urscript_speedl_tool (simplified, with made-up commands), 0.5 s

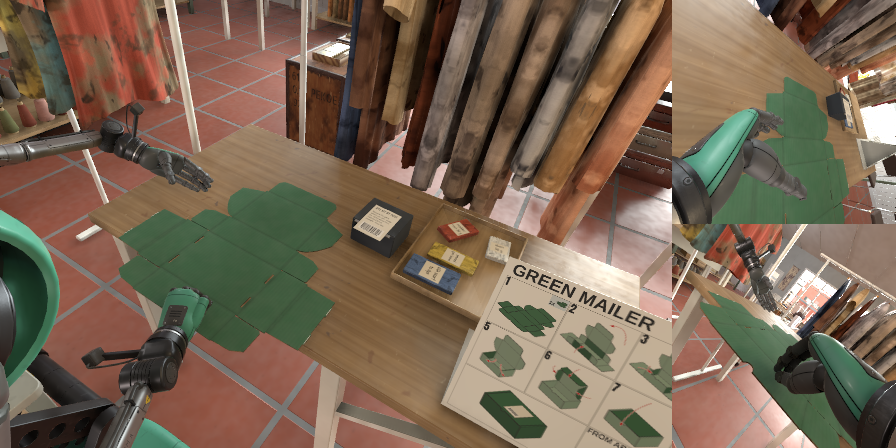R -248 685 486, 2 83 56, 2 -56 83, 0, tips 16 44 124, 24 54 125, 6 50 125, -10 41 61, -21 40 55. L -327 611 826, 71 23 -67, -52 -48 -71, 96, tips 15 12 123, 21 -106 124, 4 -106 125, -13 -107 121, -27 -101 104. Base. Camera 714, 5 66 75, 100 -7 0

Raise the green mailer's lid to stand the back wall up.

right: speedl(in_tool([-0.002, -0.034, 0.068, -0.37, 0.00, 0.00]), a=5)
right: rq_move(255)
right: set_thumb([0.002, 0.017, -0.007])
right: set_index([-0.003, -0.010, -0.004])
right: set_middle([0.000, -0.009, -0.005])
right: set_ring([0.000, 0.000, -0.003])
right: set_little([0.001, 0.001, -0.002])
left: speedl(in_tool([-0.029, -0.029, 0.016, 0.00, 0.00, 0.00]), a=5)
left: rq_move(0)
left: set_thumb([0.000, 0.000, 0.000])
left: set_index([0.000, 0.000, 0.000])
left: set_middle([0.000, 0.000, 0.000])
left: set_ring([0.000, 0.000, 0.000])
left: set_little([0.000, 0.000, 0.000])
set_base([0.000, 0.000, 0.000])
